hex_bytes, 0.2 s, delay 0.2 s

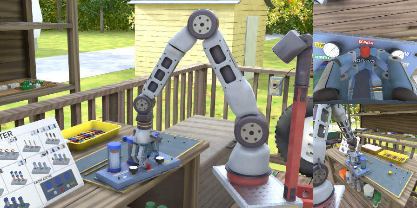R -44 607 1440, -1 100 -1, -61 -1 -79, 17, tips 18 -15 146, 18 18 146, -18 5 142, -18 -5 141. Base. Camera 670, 0 24 97, 100 -1 0

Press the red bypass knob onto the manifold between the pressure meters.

7FF80083B800800800FB0800800800800800800800800800800800800800800800
